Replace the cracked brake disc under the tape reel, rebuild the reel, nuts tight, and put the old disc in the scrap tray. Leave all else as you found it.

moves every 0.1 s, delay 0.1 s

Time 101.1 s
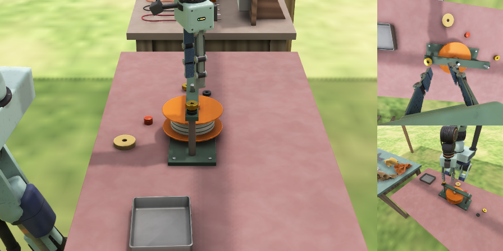C530 R499655566501600501467499594050e424537559

R497510477499511500500
R499520488499506500500
R500527496
R500523499
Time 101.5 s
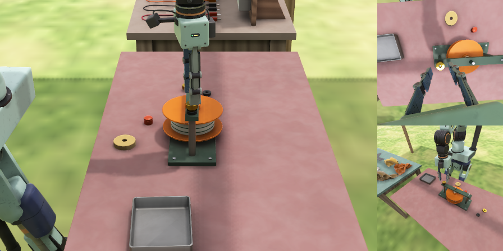C530 R497661557501600501481500598050e426537557

R500515500
hold
R499502501
hold
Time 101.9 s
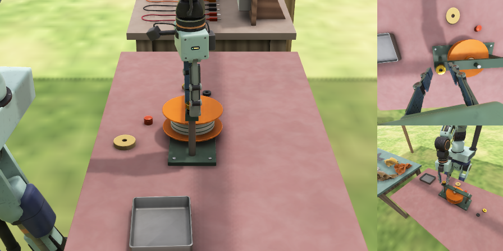C530 R498666557501600500481500598050e429540559

R500500500500500500460
R500500500500500500460
R500500500500500500460
R500500500500500500460
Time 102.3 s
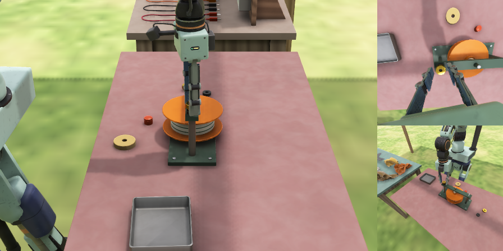C530 R497667557501600500481500598037e429540559

R500500500500500500470
hold
hold
hold
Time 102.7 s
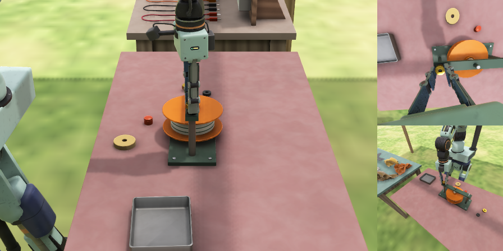C530 R497667557501600501480500598026e429540559

hold
hold
R501499498500482500500
R501499498499462500500
R501499498499452500500
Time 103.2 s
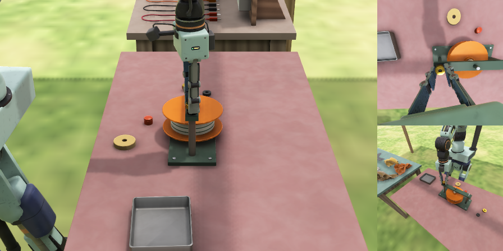C530 R497667557501600501470500595025e429540558

R501499498499447499500
R501499498499445499500
R501499498499445499500
R501499498499445499500
